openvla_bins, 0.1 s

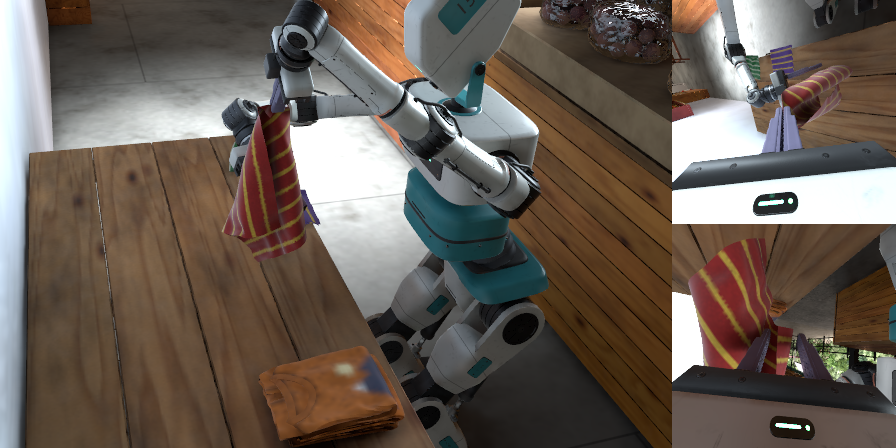R -99 -34 1650, 46 81 -36, 83 -25 49, 50. L -111 -229 1478, -24 35 91, 22 93 -30, 2. Base. Camera 1864, 6 -84 -53

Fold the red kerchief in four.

128 127 129 128 128 128 48 128 128 128 128 128 128 6 128 128 128
